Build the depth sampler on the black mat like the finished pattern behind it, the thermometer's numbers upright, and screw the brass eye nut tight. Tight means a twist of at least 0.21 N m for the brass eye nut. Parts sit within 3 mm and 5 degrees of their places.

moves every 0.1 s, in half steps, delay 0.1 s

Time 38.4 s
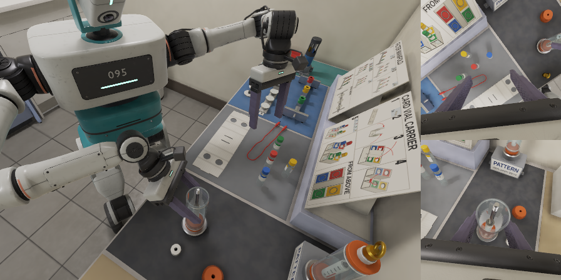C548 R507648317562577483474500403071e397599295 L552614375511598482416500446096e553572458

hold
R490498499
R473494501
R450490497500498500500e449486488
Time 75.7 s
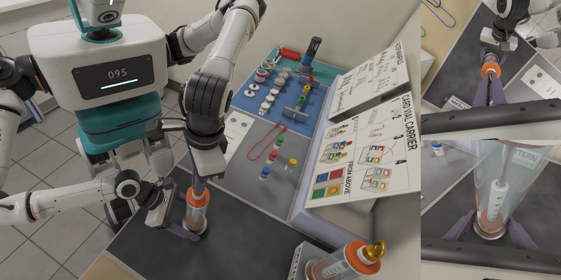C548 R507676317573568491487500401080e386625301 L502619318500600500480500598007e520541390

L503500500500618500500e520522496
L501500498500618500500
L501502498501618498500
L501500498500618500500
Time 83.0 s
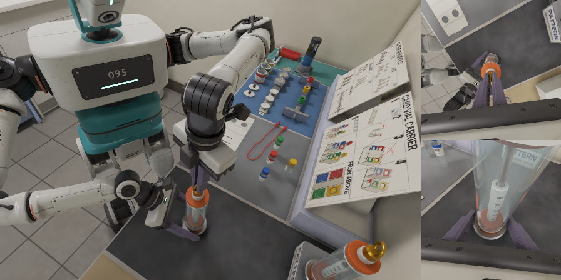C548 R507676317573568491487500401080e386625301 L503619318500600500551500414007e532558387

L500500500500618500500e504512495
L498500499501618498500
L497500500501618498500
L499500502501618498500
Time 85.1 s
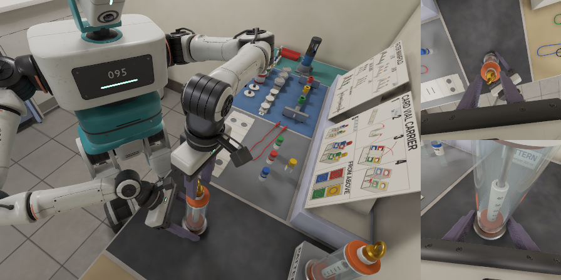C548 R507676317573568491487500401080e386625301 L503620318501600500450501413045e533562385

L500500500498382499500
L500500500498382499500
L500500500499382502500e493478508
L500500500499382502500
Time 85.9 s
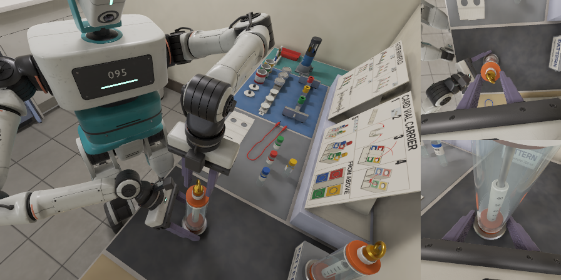C548 R507676317573568491487500401080e386625301 L503619318501600500598499482045e530553388

L500500500500384500500
L500500500498382499500
L500500500498382499500
L500500500500382500500e482476506
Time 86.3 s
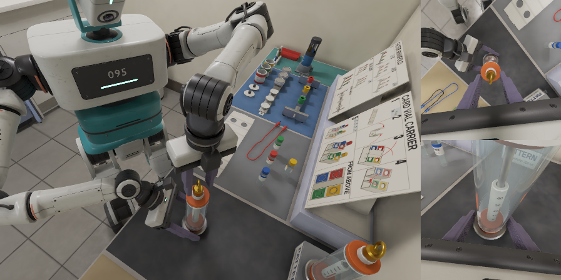C548 R507676317573568491487500401080e386625301 L503619318501600500582499557045e527549389

L500500500500382500500
L500500500500382500500
L500500500500382500500
L500498500498382499500e472472505
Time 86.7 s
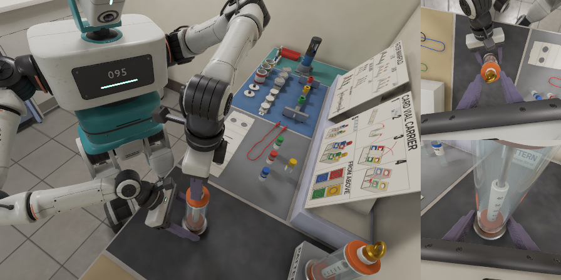C548 R507676317573568491487500401080e386625301 L503620318500600501496499600045e522543390

L500498500498384499500
L500500500500392500460
L500500500500432500460
L500500500500476500460
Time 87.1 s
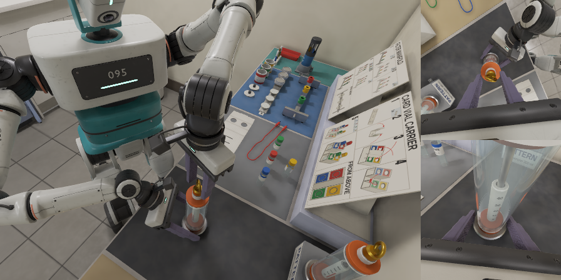C548 R507676317573568491487500401080e386625301 L503619318501600500424500565045e517539390

L500500500500496500460
L501500498500500500475
hold
L502500501
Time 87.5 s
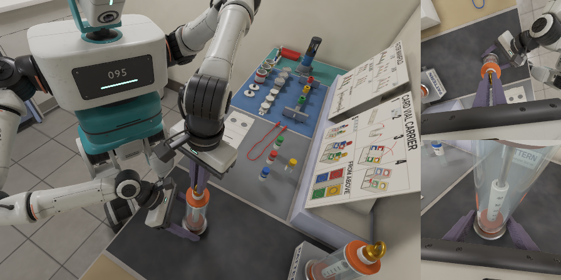C548 R507676317573568491487500401080e386625301 L502619318500600500421500561007e517539390

hold
hold
L502500501500550500500
L502502501500600500500
L502502501500618500500
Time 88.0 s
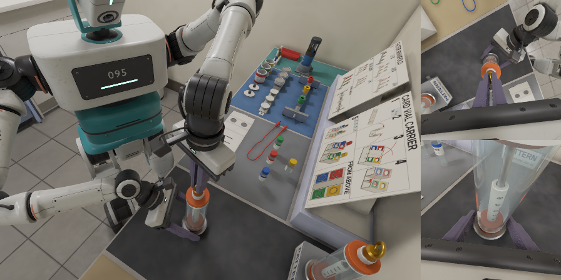C548 R507676317573568491487500401080e386625301 L502619318500600500439500580007e518540390

L502502501500618500500
L503502500500618500500e520520496
L503502500502618501500
L503502500500618500500
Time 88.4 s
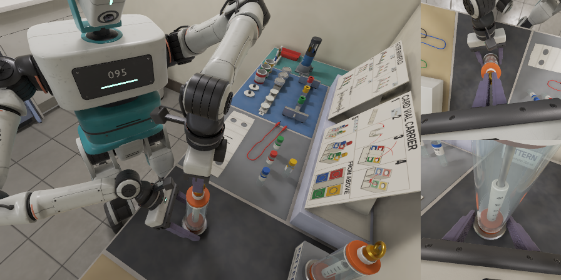C548 R507676317573568491487500401080e386625301 L502619318500600500525500597007e524545390

L500502500500618500500
L501502498500618500500
L501502498500618500500
L501502498500618500500e511520494
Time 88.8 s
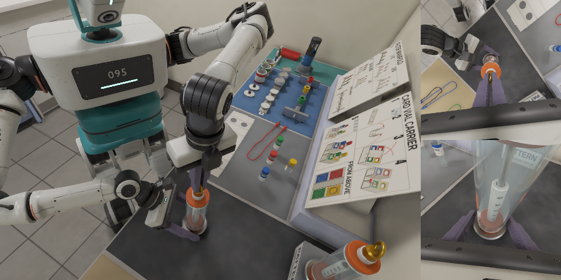C548 R507676317573568491487500401080e386625301 L503619318500600500591500541007e528550389

L500502500501618498500
L500502500501618498500
L501502498503618500500
L501502498503618500500
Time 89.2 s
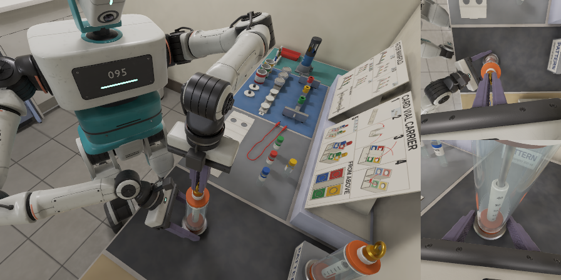C548 R507676317573568491487500401080e386625301 L503620318501600500589499454007e531555388

L500502500501618498500e504514495
L500502500500618500500
L498502499501618498500
L498502499501618498500
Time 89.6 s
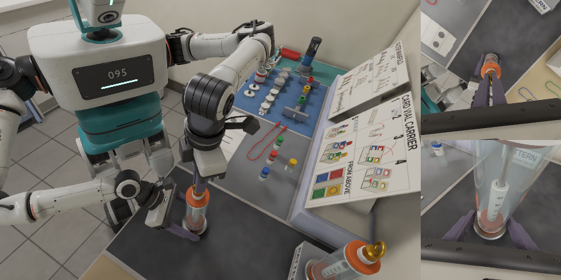C548 R507676317573568490487500401080e386625301 L503620318500600500520500402007e533559387

L500502500501618498500
L500502500500618500500e502512494
L499502502501610498538
L499502502501568498500
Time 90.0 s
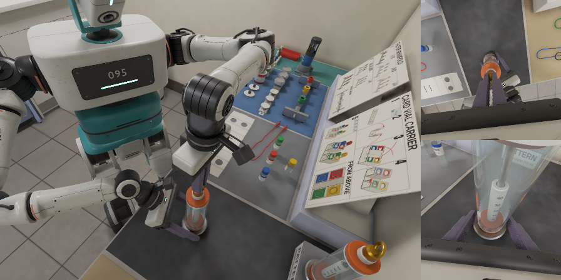C548 R507676317573568490487500401080e386625301 L503620318500600500436500423007e534563386

L499502502500524500500
L500500500500504500500
hold
hold
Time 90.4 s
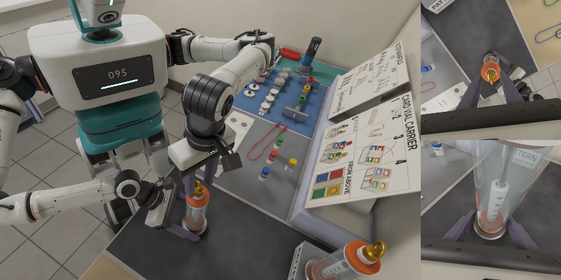C548 R507676317573568490487500401080e386625301 L503620318501600500422501437045e534564385

L500500500500492500500
L500500500500450500500
L498500499500406500500
L498500499500386500500e495480506
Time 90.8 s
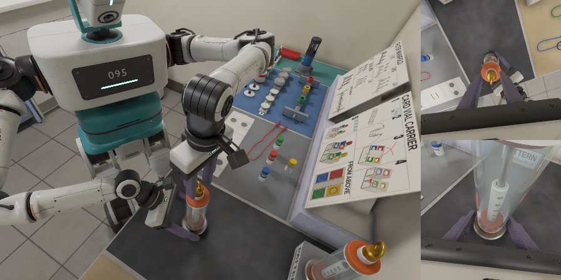C548 R507676317573568490487500401080e386625301 L503620318501600500441501419045e534564385

L500500500500382500500
L500500500500382500500
L500500500498382499500
L500500500498382499500
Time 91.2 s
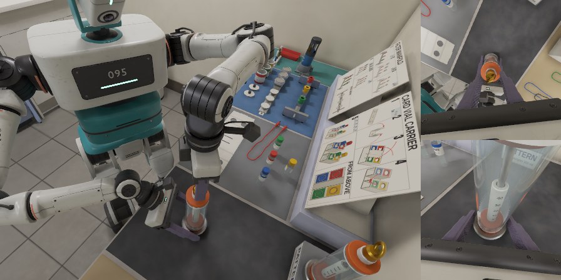C548 R507676317573568491487500401080e386625301 L503620318501600501537500407045e532559386

L500498500499382502500e493478508
L500500500499382502500
L500500500498390499460
L500500500500432500460
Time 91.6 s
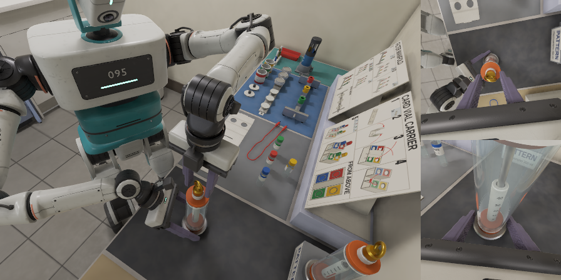C548 R507676317573568491487500401080e386625301 L502620318500600500595500469045e530555387

L500498500500476500460
hold
L500500500500502500460
L502502501500502500475
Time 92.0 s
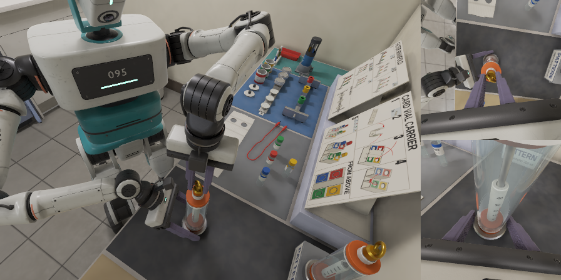C548 R507676317573568490487500401080e386625301 L502620318500600500598500479012e530554388

L502502501
hold
L502502501500508500500
L502502501500546500500
L502502501500582500500
